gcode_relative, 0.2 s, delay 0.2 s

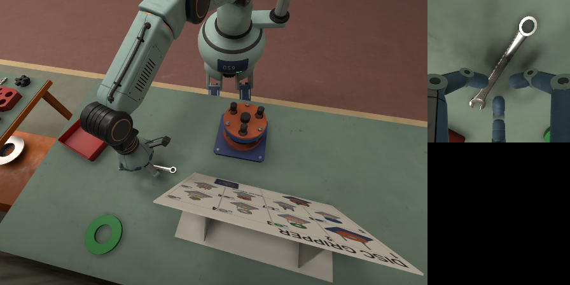R 578 -304 23, -2 1 -100, 98 -22 -3, 31, tips 0 -24 132, 20 12 132, -21 12 133. Base. Camera 817 -82 614, -48 -1 -88, 1 100 -2

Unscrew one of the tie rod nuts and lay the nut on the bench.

G91 G1 X-0.5 Y0.1 Z0.4 A-0.4 B-0.3 C-0.1 S31.8
